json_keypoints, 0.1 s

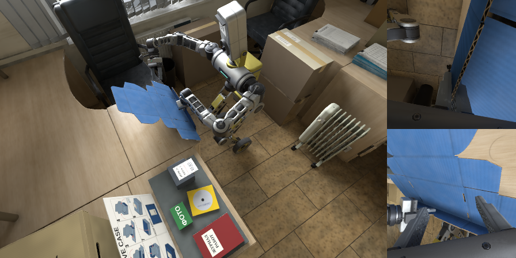R 459 -264 929, 28 59 -76, 30 -80 -51, 76. L 382 -54 768, -2 -26 -96, 100 -9 1, 3. Base. Camera 715 689 1806, -25 -47 -85, -86 52 -4
{"right": {"points": [424.9, -334.7, 1019.6, 444.2, -225.6, 953.0, 473.4, -302.9, 904.1]}, "left": {"points": [384.4, -21.9, 883.7, 393.7, -54.8, 768.1, 370.9, -52.6, 767.9]}, "base": [0.0, 0.0, 0.000]}

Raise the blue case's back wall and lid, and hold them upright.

{"right": {"points": [442.6, -379.3, 1012.2, 456.2, -256.6, 973.9, 497.7, -317.9, 912.8]}, "left": {"points": [388.5, -19.7, 877.7, 395.2, -53.5, 762.3, 375.0, -51.6, 762.3]}}
